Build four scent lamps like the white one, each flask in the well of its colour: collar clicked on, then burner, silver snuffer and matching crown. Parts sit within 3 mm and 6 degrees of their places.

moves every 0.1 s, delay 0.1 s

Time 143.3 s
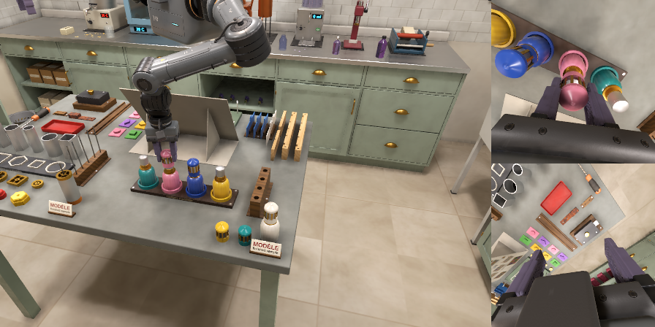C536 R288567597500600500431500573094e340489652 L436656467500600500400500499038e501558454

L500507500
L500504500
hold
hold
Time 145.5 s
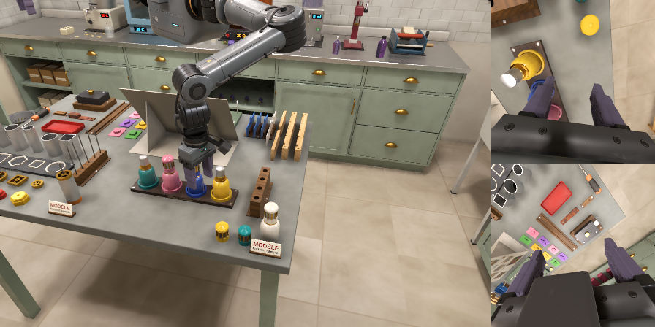C536 R288567597500600500431500573094e340489652 L469650428500600501443500418056e526552464

L527541468499480500500e486507492
L520532476499486500500e486505492
L512521484499491500500
L505511492
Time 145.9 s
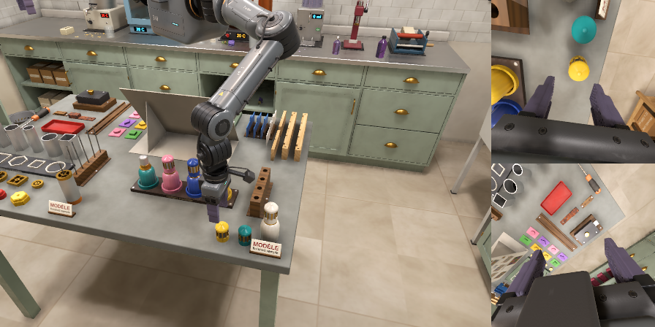C536 R288567597500600500431500573094e340489652 L481666414500600501471501404056e520555461

hold
hold
hold
L500509501
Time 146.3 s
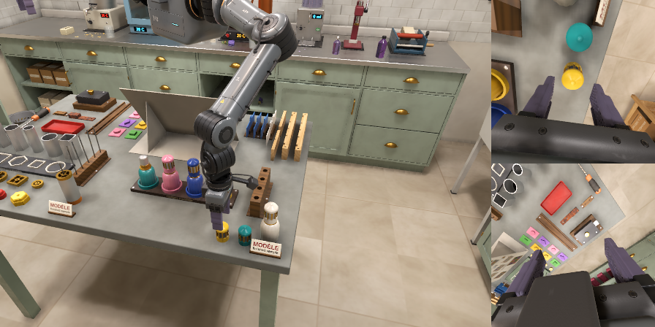C536 R288567597500600500431500573094e340489652 L482669412500600500475500403056e519556460

L500519501
L500525501
L500527500500499500480
L499521500
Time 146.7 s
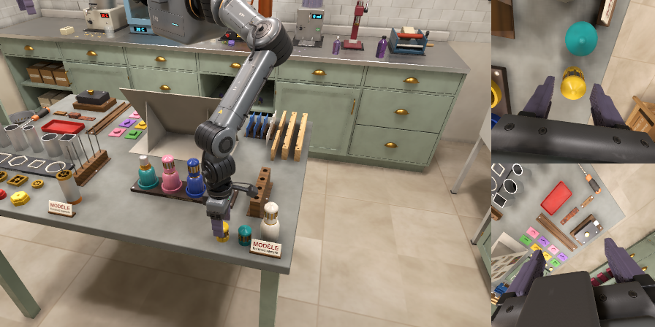C536 R288567597500600500431500573094e340489652 L482678413500600500475500403056e516559459

L499512500
hold
L500501500
hold
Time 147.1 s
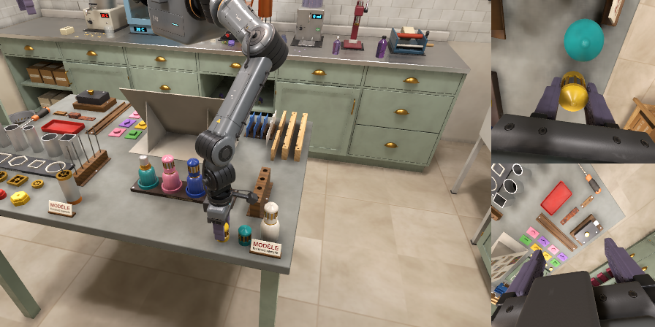C536 R288567597500600500431500573094e340489652 L482683413500600500475500403038e512562458

hold
L500500500500500500497
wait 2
L500495500
L500487500
L500475501
L500464504
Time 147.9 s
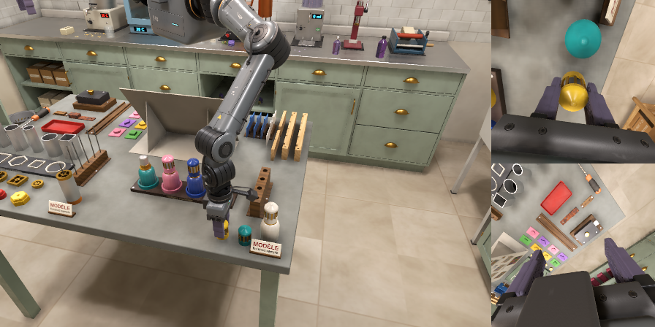C536 R288567597500600500431500573094e340489652 L482678413500600500475500403038e514561459

L500454513
L498447524
L498447535
L497452543
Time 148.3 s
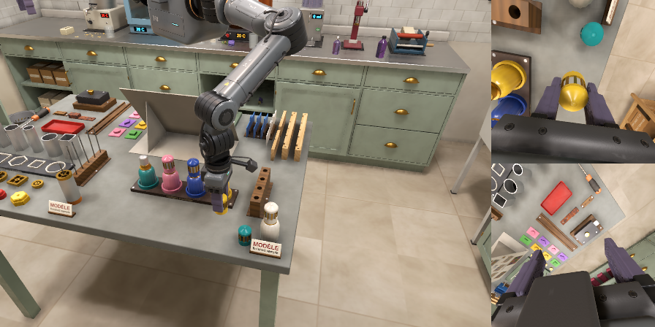C536 R288567597500600500431500573094e340489652 L482657420500600500475500403038e526554465

L497460551
L497468556
L497479554
L497490547
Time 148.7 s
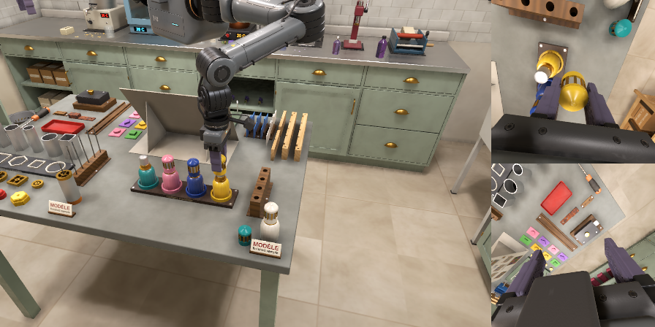C536 R288567597500600500431500573094e340489652 L480640443500600499475499403038e540549476

L497502534
L498511521
L499509510
hold
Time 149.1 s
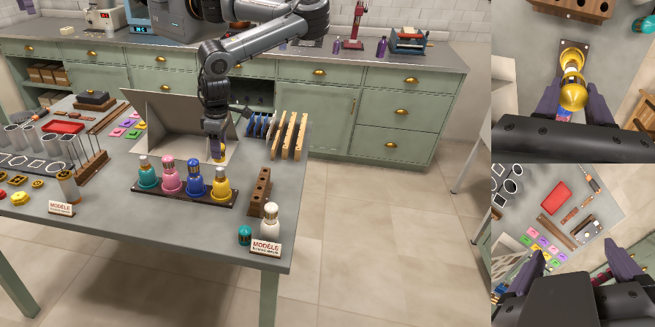C536 R288567597500600500431500573094e340489652 L479642456500600500475500403038e544549480

hold
L500504500
L500510501
L500519501500501500500
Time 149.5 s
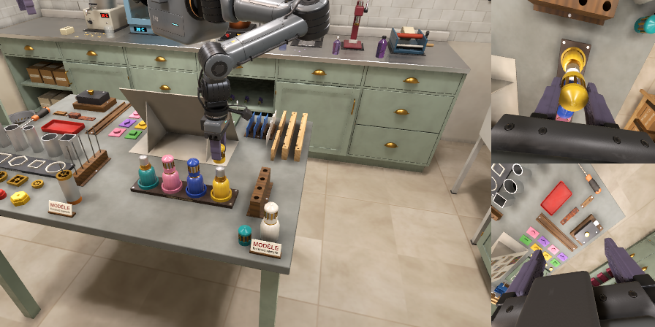C536 R288567597500600500431500573094e340489652 L479643456500600500476500403038e543549480

L500526500
L500530500
L500529500
L500521500
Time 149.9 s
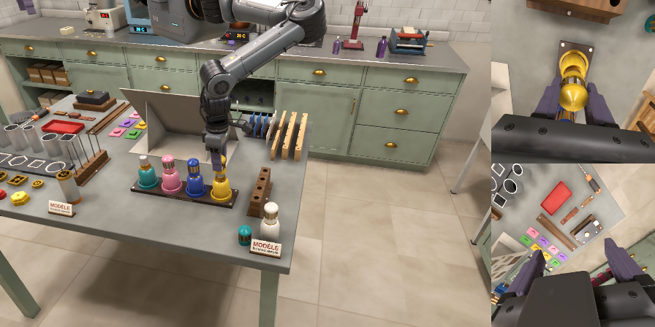C536 R288567597500600500431500573094e340489652 L479655456500600500475500403038e541549477

L500512500500500500514
L500507500
L500504500
hold
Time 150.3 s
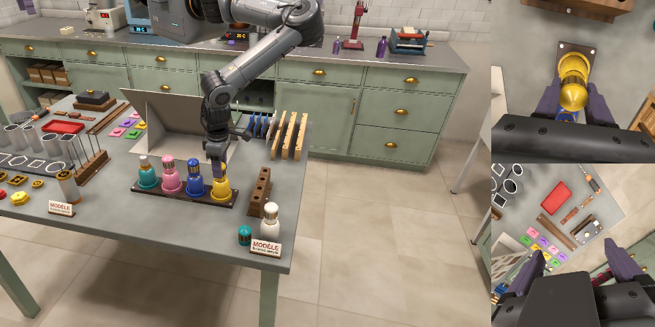C536 R288567597500600500431500573094e340489652 L479660456500600500475500403038e538551475

hold
hold
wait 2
L500494500
L500486500
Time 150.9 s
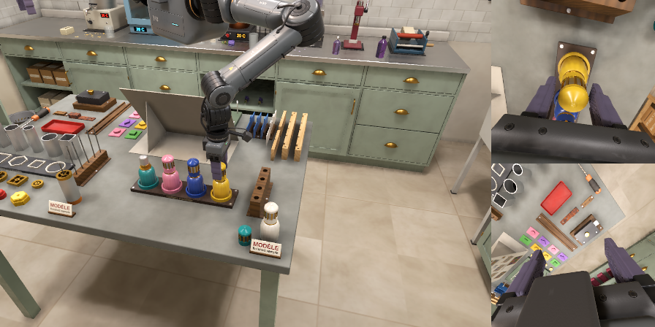C536 R288567597500600500431500573094e340489652 L479661456500600500475500403052e538551475

L500475499
L501466497500500500504
L504467490500501500500
L508474481500503500500
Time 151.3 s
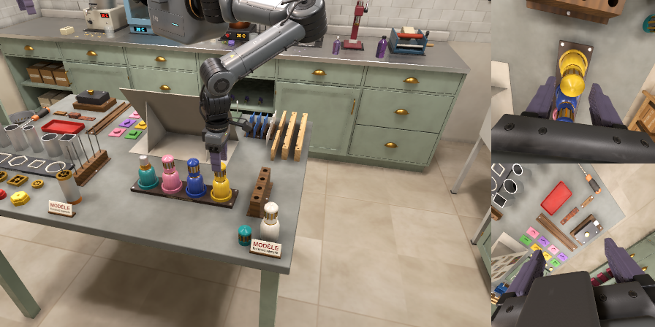C536 R288567597500600500431500573094e340489652 L480650456500600500475500403052e542549478

L513486468500505500500
L518499457500506499500
L519512452500507499500
L519523451500509500500
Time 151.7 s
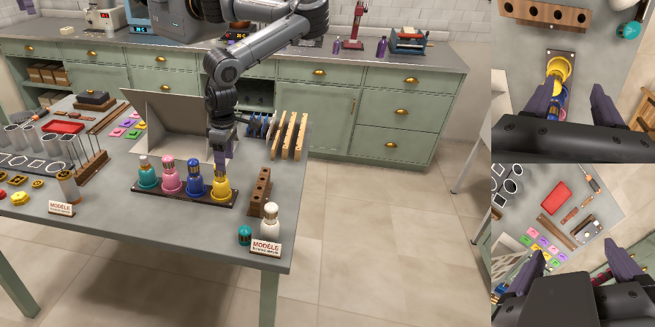C536 R288567597500600500431500573094e340489652 L485643442500600500468500405056e542548479

L519531454500509500500
L518537457500507499500
L516539460499506499500
L515537463499505500500
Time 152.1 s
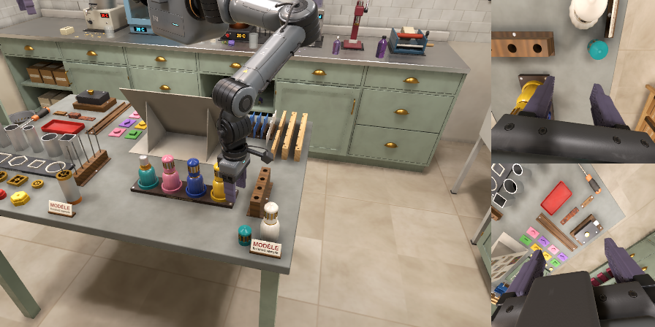C536 R288567597500600500431500573094e340489652 L494656422500600501457501410056e534551471

L512527472499504500500
L507517482499503500500e484504489
L504509492e491502493
hold
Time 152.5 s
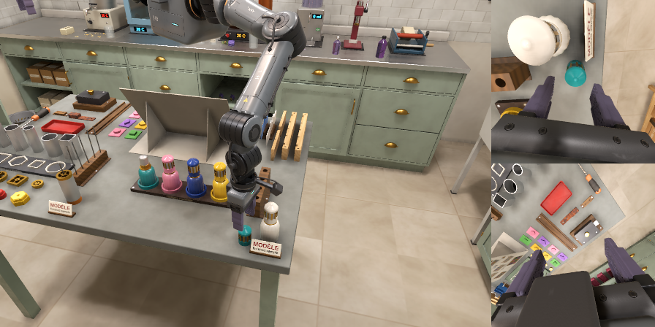C536 R288567597500600500431500573094e340489652 L499669410501600501451501413056e524556464

L501501501
hold
hold
hold
L500509501
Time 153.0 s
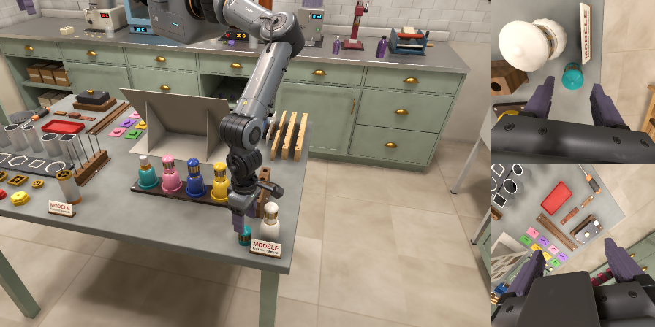C536 R288567597500600500431500573094e340489652 L499669409500600500451501413056e524556463

L500519501500500499500
L500526501
L500527500500500500480
L500521500
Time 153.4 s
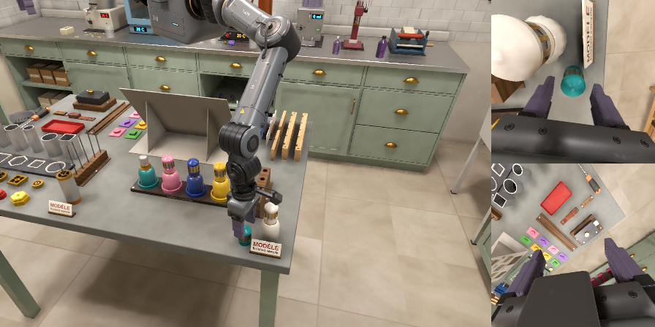C536 R288567597500600500431500573094e340489652 L499676409501600501451501413056e520559462

L500512500
L500505500
hold
hold
